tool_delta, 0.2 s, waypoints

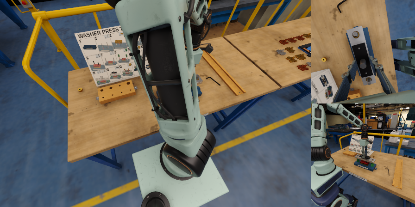R 140 482 457, 0 100 0, 35 0 -94, 43. Base. Camera 626, 0 85 53, 100 0 0

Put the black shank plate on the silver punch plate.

R500500499501499500491 B500500500
